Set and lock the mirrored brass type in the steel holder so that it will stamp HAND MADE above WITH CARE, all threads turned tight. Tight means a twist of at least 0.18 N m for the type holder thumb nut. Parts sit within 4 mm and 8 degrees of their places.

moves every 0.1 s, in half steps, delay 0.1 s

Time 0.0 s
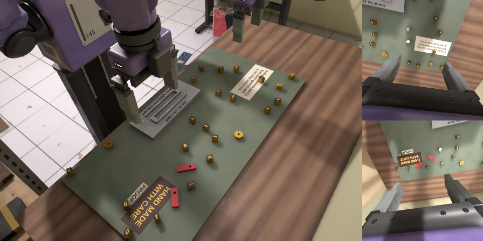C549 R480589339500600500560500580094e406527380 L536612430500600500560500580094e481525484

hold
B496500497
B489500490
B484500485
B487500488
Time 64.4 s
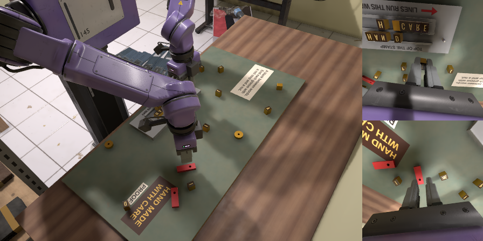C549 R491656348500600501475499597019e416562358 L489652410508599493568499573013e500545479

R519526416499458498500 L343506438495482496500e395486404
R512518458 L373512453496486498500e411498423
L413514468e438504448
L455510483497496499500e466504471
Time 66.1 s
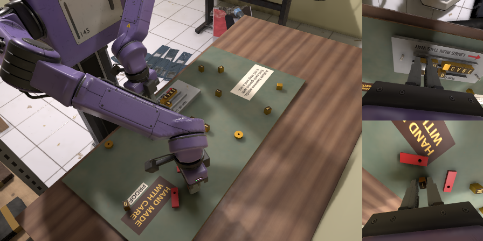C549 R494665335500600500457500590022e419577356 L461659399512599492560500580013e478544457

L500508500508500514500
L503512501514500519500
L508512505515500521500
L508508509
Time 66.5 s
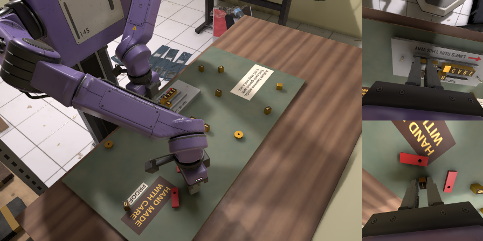C549 R494665335500600500457500590022e419577356 L461660399505600496560500580013e482547457

L510504513
L508502514
L506502510
hold
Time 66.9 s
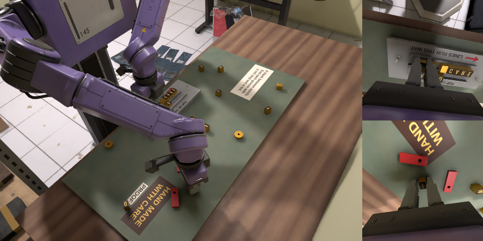C549 R494665335500600500457500590022e419577356 L463661401500600500560500580013e487550458

hold
L501500502
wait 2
R500500500500500500484 L500500500500500500510
L500500500500500500506
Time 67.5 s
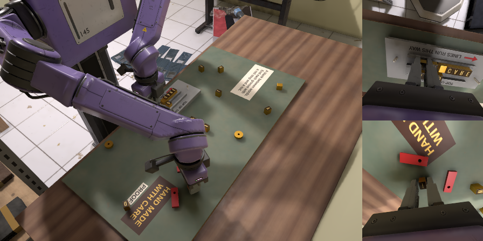C549 R494665335500600500457500590022e419577356 L463661401500600500560500580013e488550459

hold
hold
R498484501 L500494500e505502504
R498456501 L500484500e505496509
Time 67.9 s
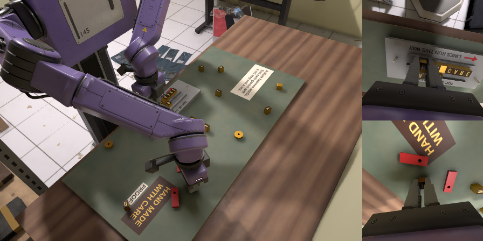C549 R494665335500600500457500590013e419577356 L463661401500600500560500580019e488550459

R494436513498488501500 L500470500e507490515
R481432535498464504500 L500456500
R462446565496434505500 L518458506500498500500
R444462593496406505500e446442481 L549472512500494500500
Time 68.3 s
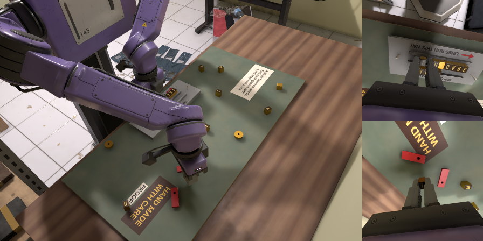C549 R492656338500600499449500586013e417572356 L463657401500600500560500580019e488549460

R431478614494390506500e440448478 L591488522500488500500
R424488626494380506500e441458480 L629498532500482500500
R423494631491376505500e447466483 L654502538500478500500
R424498633491374505500e454474486 L666504542500478500500
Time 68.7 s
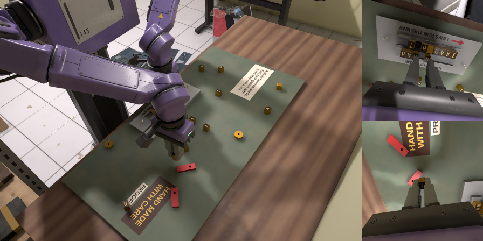C549 R482653354499600495410501544013e408563353 L477654404500600500554500584019e494547467

R425498634492372502500e462482488 L670504545500478500500
R425500634491372501500e469486491 L670504545502478499500
R425500634492372498500e474492492 L671504543502478499500
R425502634492374498500e481498493 L671504543502478499500
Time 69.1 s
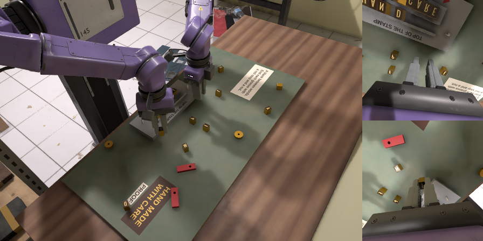C549 R471652375503599490403500477013e402559351 L504655411500600500544500590019e504550478

R434506622493386497500 L671504543500476500500
R447512598496408498500 L671504543499476498500
R465512566499438498500 L671504543499476498500e536548532
R480510536 L671504543501478497500e532554522
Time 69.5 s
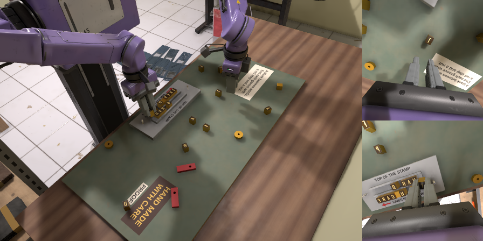C549 R461654393511599490432500426013e400559350 L530655417500600500532500595019e511556485

R490504515500484500500 L670504542502478499500e529562513
L670506542500478500500
L649514538500480500500
R500500500 L616524530499482498500
